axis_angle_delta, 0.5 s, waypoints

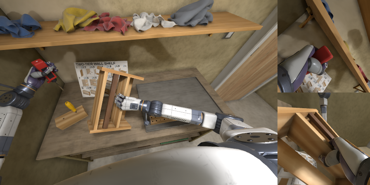R 471 16 240, 81 48 -33, -29 83 48, 8, tips 20 34 123, 22 58 126, 5 57 126, -13 54 121, -27 55 109. L 652 315 410, 35 -93 11, -93 -36 -9, 0, tips 18 -40 119, 20 -53 120, 6 -43 118, -11 -42 111, -28 -61 110. Base. Head -14 52. Camera 125 -18 736, 60 -15 -79, -24 -97 0

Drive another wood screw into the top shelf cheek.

right position: 1.4 -0.3 0.3; rotation: -0.42 -0.88 0.21 21.5; gripper: 0.0; thumb: -0.1 5.0 -3.5; index: -0.4 -3.3 -1.9; middle: 0.0 -1.1 -0.6; ring: 0.2 -1.4 -0.8; little: 0.2 -0.3 -0.1
left position: -0.2 0.0 0.2; rotation: 1.00 -0.02 -0.04 0.3; thumb: 0.2 -3.9 -2.5; index: -0.1 1.9 -0.8; middle: 0.0 0.2 -0.1; ring: 0.0 0.2 -0.1; little: 0.5 0.5 -0.1
base: 0.0 0.0 0.0
head: 0.1 0.0
